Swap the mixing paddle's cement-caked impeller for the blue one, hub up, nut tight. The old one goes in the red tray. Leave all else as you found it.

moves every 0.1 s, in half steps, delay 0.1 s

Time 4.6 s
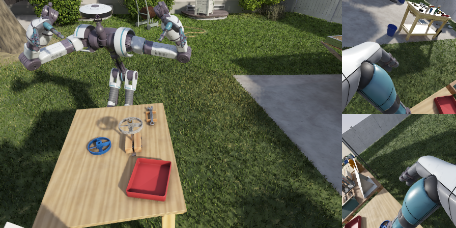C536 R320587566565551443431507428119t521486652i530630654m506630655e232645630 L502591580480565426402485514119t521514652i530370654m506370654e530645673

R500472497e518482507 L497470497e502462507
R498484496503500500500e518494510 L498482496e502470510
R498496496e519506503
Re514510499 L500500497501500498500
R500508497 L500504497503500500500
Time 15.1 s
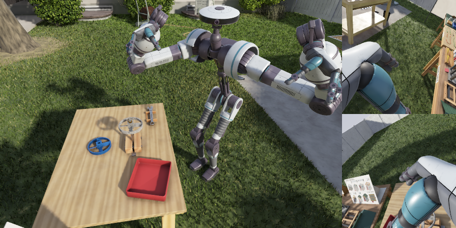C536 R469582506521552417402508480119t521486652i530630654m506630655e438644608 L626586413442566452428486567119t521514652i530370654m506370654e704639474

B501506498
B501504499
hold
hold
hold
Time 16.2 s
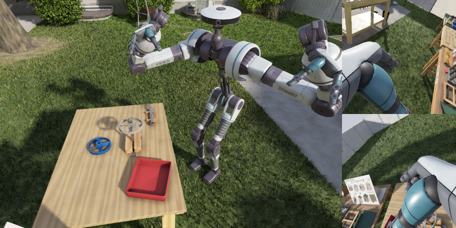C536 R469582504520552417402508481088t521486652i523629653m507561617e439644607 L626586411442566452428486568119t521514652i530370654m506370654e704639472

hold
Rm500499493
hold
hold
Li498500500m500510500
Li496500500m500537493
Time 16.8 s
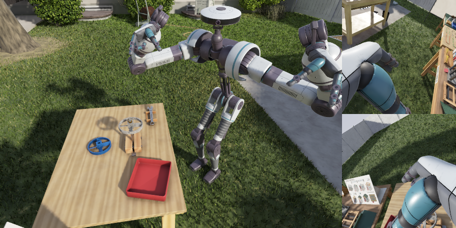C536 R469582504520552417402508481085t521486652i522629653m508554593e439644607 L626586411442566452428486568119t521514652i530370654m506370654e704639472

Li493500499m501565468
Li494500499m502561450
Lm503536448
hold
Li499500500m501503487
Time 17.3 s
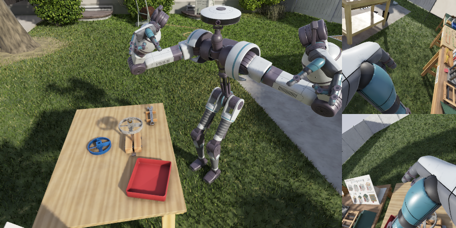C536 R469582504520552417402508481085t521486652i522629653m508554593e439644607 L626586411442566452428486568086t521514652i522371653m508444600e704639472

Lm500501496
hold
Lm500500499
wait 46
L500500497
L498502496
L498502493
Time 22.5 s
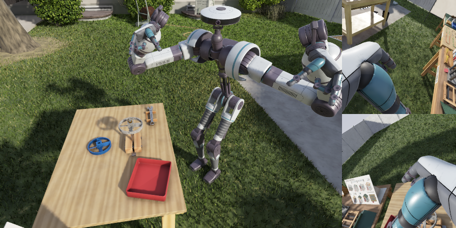C536 R469582504520552417402508481085t521486652i522629653m508554593e439644607 L626586410442566452428486568085t521514652i521371653m508446593e704639472

L497502492500500503500e495508496
L495502490e492510493
L495504490e492510493
L495504488500502503500e490508494
L493506486e490508494
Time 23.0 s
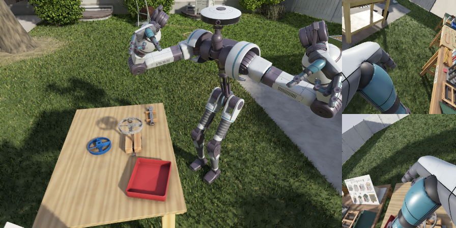C536 R469582504520552417402508481085t521486652i522629653m508554593e439644607 L625586408441565452428484568085t521514652i521371653m508446593e703640470

L493504483e494510495
L492506482500500503500e492508493
L492504482e489508491
L490504481500500503500e489510491
L489506480500502503500e487510491
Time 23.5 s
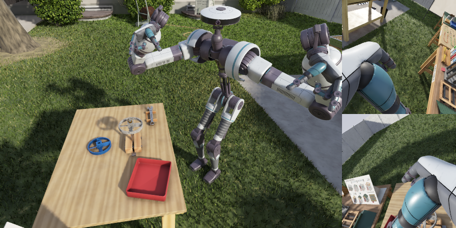C536 R469582504520552417402508481085t521486652i522629653m508554593e439644607 L623588404439564453429482568085t521514652i521371653m508446593e700642469

L487506478499502504500e487514491
L486506477e484512488
L484508476500500503500e481512486
L481502476499502504500e482508487
L480506474499502504500e484510488
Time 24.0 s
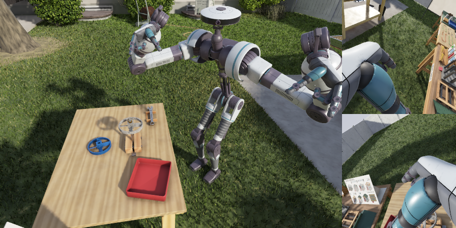C536 R470582504520552417402508481085t521486652i522629653m508554593e439644607 L619589398436562454431481569085t521514652i521371653m508446593e696645465

L480506474499502504500e482510487
L480504474e479510484
L477504472499502504500e476510485
L474504472e479508484
L474502472497502503500e476508485
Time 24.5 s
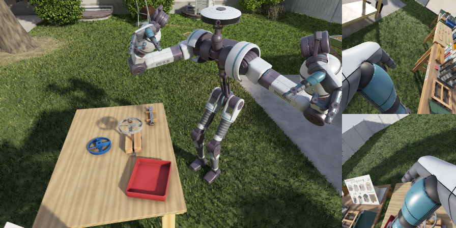C536 R470582504520552417402508481085t521486652i522629653m508554593e439644607 L614590392433559455433479571085t521514652i521371653m508446593e691647462

L471502472497504503500e475508483
L470498471e473506482
L468502472499502502500e472504481
L467498474496502502500e473504482
L465496473496502502500e473502482
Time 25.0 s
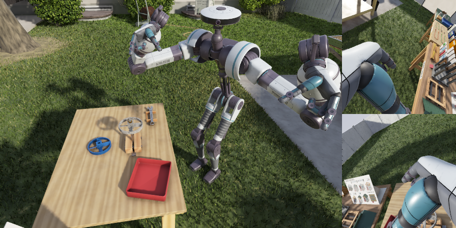C536 R469582504520552417402508481085t521486652i522629653m508554593e439644607 L606589384431557455435479573085t521514652i521371653m508446593e684647457

L464498471496504502500e473502482
L463494473496504502500e472500481
L461494474494502500500e473498482
L463490476494502500500e469496481
L463488476494502500500e469496481
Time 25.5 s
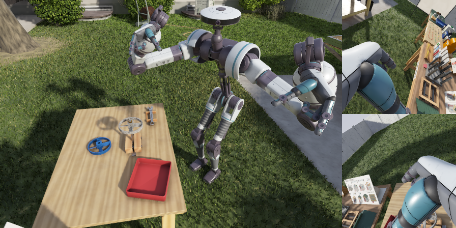C536 R469582504520552417402508481085t521486652i522629653m508554593e439644607 L597588377430556455437481575085t521514652i521371653m508446593e678646453

L460488476494502500500e469494481
L460488476494502500500e470492482
L460486479494502500500e470492482
L460486479493504499500e472492484
L456488480e470490482
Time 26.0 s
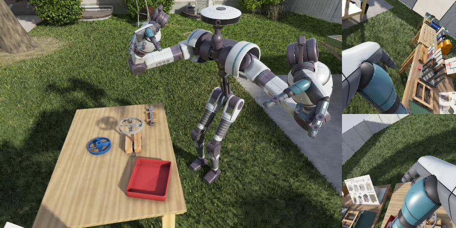C536 R469583504520552417402508481085t521486652i522629653m508554593e439644607 L587585371429554454438485577085t521514652i521371653m508446593e671644448

L453490481494504498500e469490484
L443500483e465492483
L434508485497504497500
L423522488500506497500
L409536492501508496500e461500484
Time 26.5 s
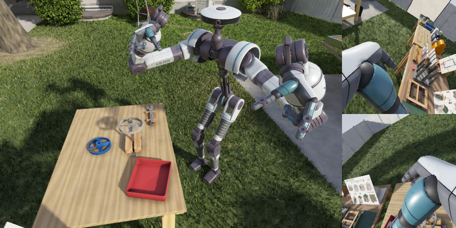C536 R470582504520552417402508481085t521486652i522629653m508554593e439644607 L572586367429555455441488580085t521514652i521371653m508446593e662641443

L395550499502510494500e453502483
L387558508504512493500e453500483
L385562514505512494500e452502485
L386562518505512494500e454498486
L390558523505512494500e452496488
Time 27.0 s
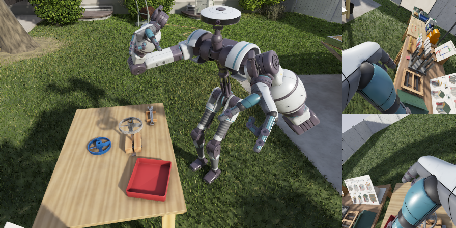C536 R469582504520552417402508481085t521486652i522629653m508554593e439644607 L547598369429560463447489584085t521514652i521371653m508446593e650641439

L396558529504510493500e452496488
L400554530502510491500e452494488
L406552529502510491500e457492489
L411546529502510491500e458488490
L419544533501510493500e460486492
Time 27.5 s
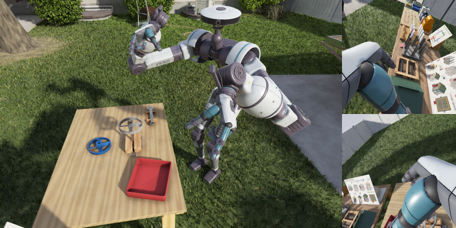C536 R469582504520552417402508481085t521486652i522629653m508554593e439644607 L522612376431566471453490588085t521514652i521371653m508446593e638639436

L424542532501510493500e464488493
L429540533499508492500e464486493
L434536530499508492500e466484494
L440534530498506493500e467486495
L447530528498506493500e470486495
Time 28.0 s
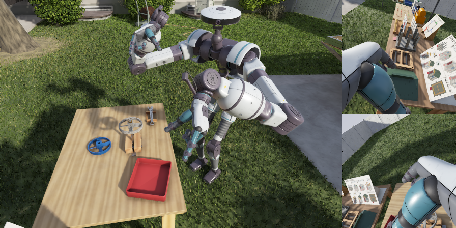C536 R469582504520552417402508481085t521486652i522629653m508554593e439644607 L502624384434571476459493591085t521514652i521371653m508446593e628636435

L454530526498506493500e474488496
L456526523500506494500e474486496
L460522521498506496500e479484497
L467522519498504493500e479486497
L471518518497504495500e483488498
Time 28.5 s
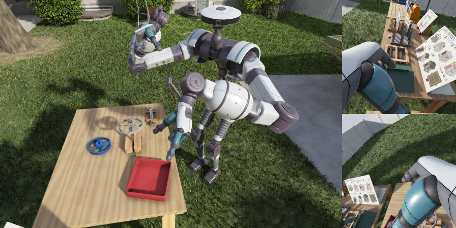C536 R469582504520552417402508481085t521486652i522629653m508554593e439644607 L492630390437574478463497593085t521514652i521371653m508446593e622632434

L476516516498504496500e483490498
L478514513e487490499
L484512510500502497500e490494499
L486510509e490492499
L492508506500502497500e493494499
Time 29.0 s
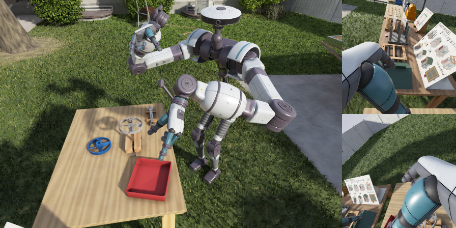C536 R469582504520552417402508481085t521486652i522629653m508554593e439644607 L487634393439576478465499594085t521514652i521371653m508446593e619630434

L493504505e496496499
L497500500498500499500
hold
hold
hold
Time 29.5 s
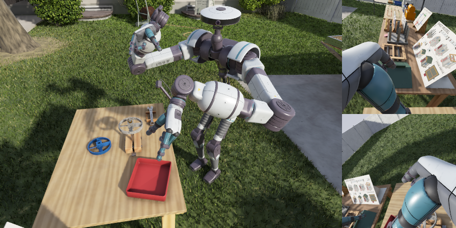C536 R469582504520552417402508481085t521486652i522629653m508554593e439644607 L486634394440577478465500594085t521514652i521371653m508446593e618630433

L500502500
hold
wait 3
R495514496504502501500t500502501i499491502e493484520 L512510513500504500500t500498501i500509502
R491534489511506502500t500505501i500487502e484466539 L526520528500510500500t500495501i500512502
R483558483520510504500t500508501i500486501e477442557 L546536548500516500500t500492501i500514501
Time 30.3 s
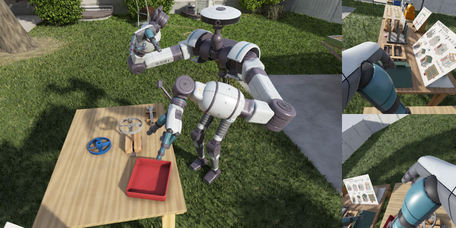C536 R468587503518556419402508484077t522489652i522619655m508554593e438641610 L489637397439577480469500595078t522511652i522381655m508446593e622630434

R481576479527514505500t500511501i500488500e477424560 L558544561502520501500t500489501i500511500
R474590475532516506500t500512501i500490500e482418548 L567552569502522501500t500488501i500510500
R472594471533516505500i500489498e488422529 L564548566502522501500i500510500
R471600469534516503500t500505499i501489492e494424510 L551544555501518498500t500495498i500511500
R469598468536518502500t500506499i502489486e498430490 L534528537501512498500t500494499i500511500
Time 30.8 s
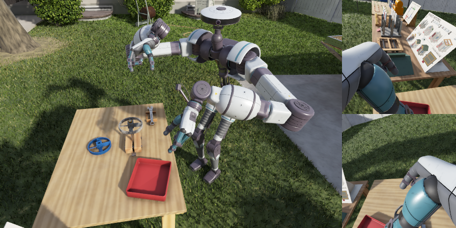C536 R462609497506574433400506498055t522502654i522602652m508554593e434623620 L503648412436576489484501599056t522498654i522396654m508446593e644632437

R468598470536518502500t500509499i503491483e503426479 L515514519t500492500i500505500
R468602470537516500500t500509498i502491489e506428471 L506508505t500490500i500505500
R469598468537516500500t500509493i501491495e510430461 L500500500502502501500t500489500
R469598468535516499500t502511485i501490499e515430452 Lt500489500
R471602467535518499500t502511482i501494500e518442439 L500502500t500493500i501509499m500500499
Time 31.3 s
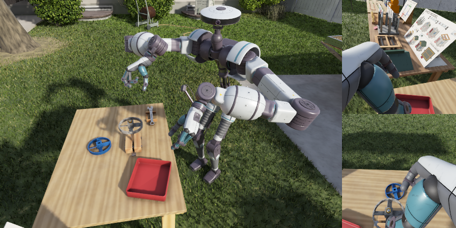C536 R454635491498591459401504514032t523517647i525586635m508554593e436606612 L505650415436576492487500599038t522483653i522404654m508446593e648632437

R469598468534518498500t501510487i500496500e524444433 Lt500501500i500501500m500500501
R469602468535516496500t500509494i500498500e528456421 Lt499500500m500500501
R467598468534516495500t500509498e530472420 Lt500499500m500500501
R469598468532516493500e532484417 Lt500497500
R472590471529516494500e534492418
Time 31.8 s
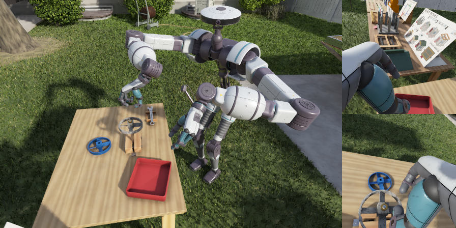C536 R445660484498599488404502529015t524532633i526582635m508554593e443597593 L504650415436576492487500599034t521481653i522405654m508446593e648632437

R477568478522512496500e528502434
R486548485515508497500t500501500e518514455
R492522493
Rt500497500
Rt501500499i501497499m500500498
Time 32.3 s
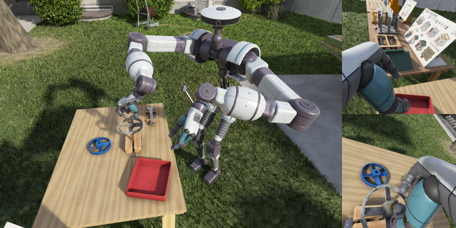C536 R442671482500600500406500535015t524533633i526582635m508554593e447598583 L504650415436576492487500599034t521480653i522405654m508446593e648632437

R502498501500500500500t500501500i500500499m500500499
R501500498t500502500i500501500
Rm500500501
hold
R502502501
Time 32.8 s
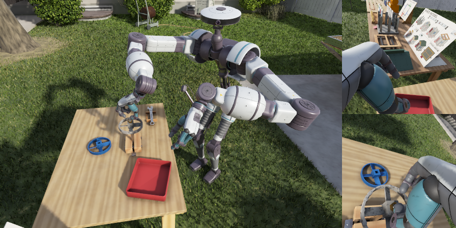C536 R442671481500600500406500535013t524534633i526582635m508554593e447598583 L504650415436576492487500599034t521480653i522405654m508446593e648632437

R509510502
R514522502
R513530501
R504530498
R500526500
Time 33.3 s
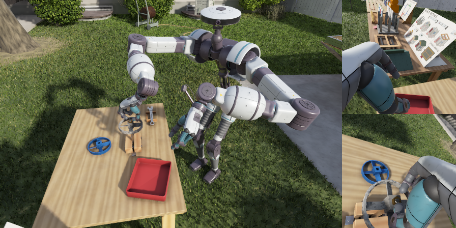C536 R444676482500600500406500535013t524534633i526582635m508554593e447601582 L504650415436576492487500599034t521480653i522405654m508446593e648632437

R500520500
R500510500
hold
hold
hold
R500504500
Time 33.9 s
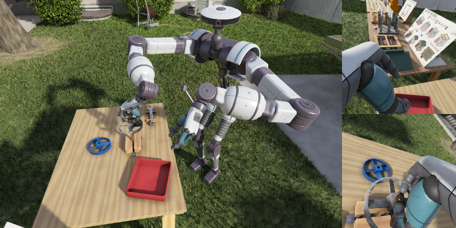C536 R444679482500600500406500535013t524534633i526582635m508554593e447603582 L504650415436576492487500599034t521480653i522405654m508446593e648632437

R500506500
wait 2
R500500500500504500500t500503500i500497501
R499496502500506500500t500505500i500496501
hold
Ri500495500
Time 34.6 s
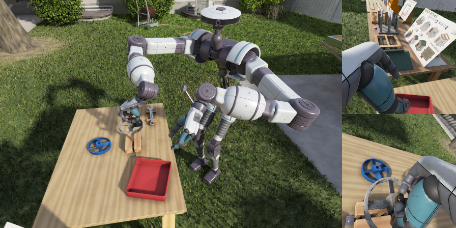C536 R444678482500600500407500538008t524538633i526579635m508554593e447603582 L504650415436576492487500599034t521480653i522405654m508446593e648632437

R500498500500498500500t500497500i501495500
R500498500500496500500i501495500
R500498500500490500500i501495500e499490504
R500500500500482500500t500502499i500498498e495488515
R500500500500464500500t501509497i501493496m500500497
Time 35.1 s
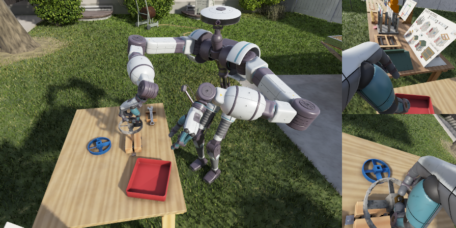C536 R444678482500600500405500532007t524536633i527573636m508554593e446602583 L504650415436576492487500599034t521480653i522405654m508446593e648632437

R500502500500446500500t502514495i502489493m500499496
R497502500500420500500i502488494e471486573
R496502499500398500500t502514495i503486494m500500496
R496502499500386500500i503486493m500500496e464494609
R496502499498386499500t502514494i503485493m500500496
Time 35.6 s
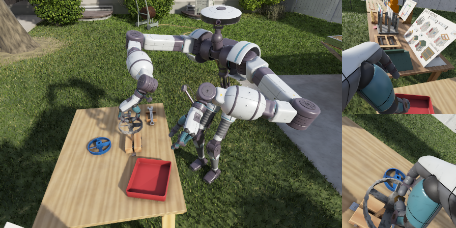C536 R443678482499600501407500462003t524540633i528573635m509554587e439599601 L505650415436576492487500599034t521480653i522405654m508446593e648631437

R497502497498394499500m500500496e474512594
R498504499498402499500e484500573
R498504499498412499500m500500496
R500504500498424499500e493504539
R500504500498432499500m500501497
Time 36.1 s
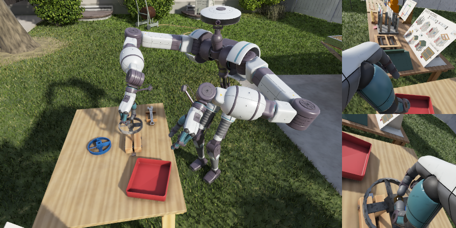C536 R443678481499600501464500407003t524540633i529573635m509554581e436600617 L505650415436576492487500599034t521480653i522405654m508446593e648632437

R500504500498436499500
R500504500500436497500
R500504500501436498500m500501499e497534495
R500504500501436498500
R500504500500434500500e500548479
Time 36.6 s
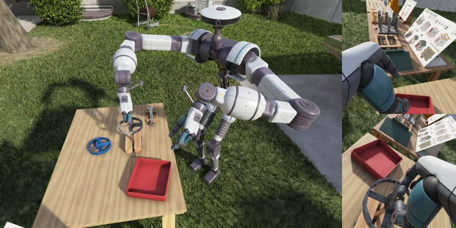C536 R443677480499600500518500402004t524540633i529573636m509555579e435607617 L504650415436576492487500599034t521480653i522405654m508446593e648632437

R499506502501428498500
R499506502501422498500
R500506500501416498500e514550432
R502506501501404498500
R502508501503394500500e536524385
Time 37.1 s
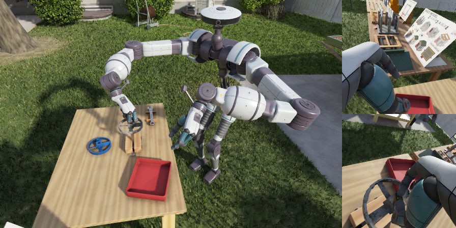C536 R444677479499600499577500436004t524540633i529573636m509556579e437620604 L505650415436576492487500599034t521480653i522405654m508446593e648632437

R502508501503386500500e547512369
R500508503503384500500e557500364
R502508504504384501500e564496368
R502508504504396501500e561490387
R500508503504436501500e541494432
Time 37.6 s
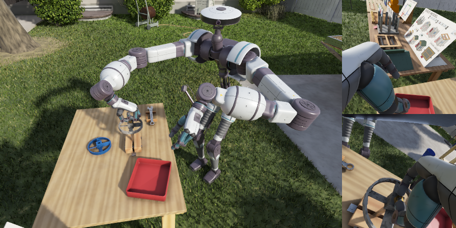C536 R445677480501600499595500533004t524540633i529573636m509556579e450620574 L505650415436576492487500599034t521480653i522405654m508446593e648632437

hold
R497506503502496501500
hold
R496506502t503513495i501487493
R497506500t502506498i500494497
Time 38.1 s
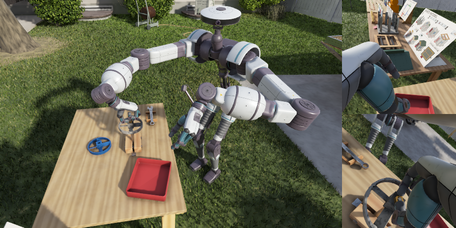C536 R445677480500600499593500537004t523540633i528573636m509556579e452619570 L505650415436576492487500599034t521480653i522405654m508446593e648632437

Rt500499500i500499500
R498506499502504501500i501500500
R498506499502508501500t500499500i501501500
R498504499501518498500t500498500i500502500
R497502500501534498500t500497500i500503500
